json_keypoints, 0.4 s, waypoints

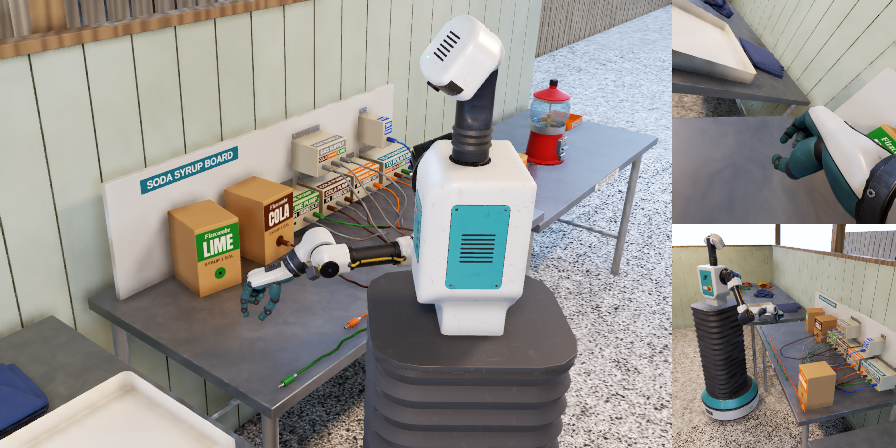R 398 -323 89, 28 11 -95, 95 10 29, 10, tips 15 29 124, 15 65 125, 6 43 74, -10 40 66, -21 39 59. Base. Camera 215 1154 1053, 0 -90 -44, -100 0 1
{"arm": {"points": [365.3, -336.5, 203.3, 383.9, -324.6, 84.4, 412.7, -321.5, 93.0], "thumb": [15.2, 29.0, 124.2], "index": [14.9, 65.3, 125.3], "middle": [6.4, 43.3, 74.2], "ring": [-10.0, 40.2, 66.5], "little": [-20.9, 39.4, 59.5]}, "base": [0.0, 0.0, 0.000]}

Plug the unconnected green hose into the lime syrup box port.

{"arm": {"points": [353.4, -297.5, 196.3, 376.5, -297.0, 77.5, 401.3, -281.5, 86.3], "thumb": [15.1, 29.1, 124.2], "index": [14.6, 65.2, 125.2], "middle": [6.3, 43.1, 73.7], "little": [-21.3, 39.4, 58.9]}, "base": [0.1, 0.0, 0.000]}
